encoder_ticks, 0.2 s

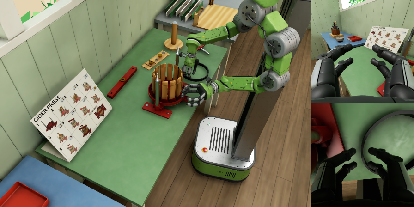R joints -24 -34 58 54 153 92 -75, 348 -74 54, -1 0 -100, -32 -95 0, 26, tips 18 -21 146, 18 21 147, -18 21 146, -18 -21 146. L joints -38 -62 39 78 53 96 6, 314 328 236, 77 64 1, 64 -77 0, 42, tips 18 29 146, 18 -29 146, -18 -29 146, -18 29 146. Torso joints 841. Base. Camera 224 1302 1228, 17 -66 -73, -97 -26 0
1772,1658,2706,2658,3787,3100,1199,26,18,-21,146,18,21,147,-18,21,146,-18,-21,146,1620,1346,2487,2941,2656,3136,2121,42,18,29,146,18,-29,146,-18,-29,146,-18,29,146,841,0,0,2048

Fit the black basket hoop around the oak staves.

1771,1657,2706,2658,3785,3099,1203,26,18,-21,146,18,21,147,-18,21,146,-18,-21,146,1621,1347,2487,2940,2655,3136,2122,42,18,29,146,18,-29,146,-18,-29,146,-18,29,146,841,0,0,2048
